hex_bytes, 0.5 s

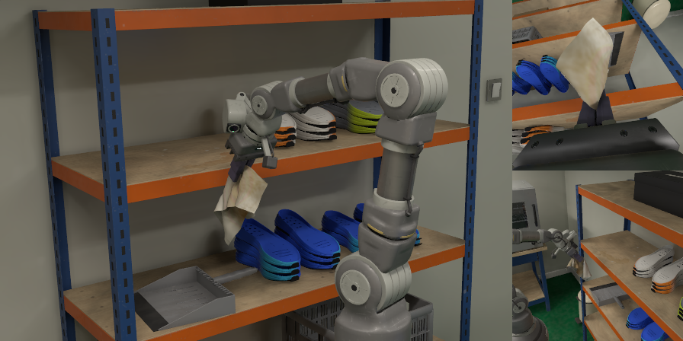R -52 372 1596, -36 79 50, -82 0 -58, 7. Camera 1603, -1 22 97, 100 3 0

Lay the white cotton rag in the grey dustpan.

96D8019CE800800800F70
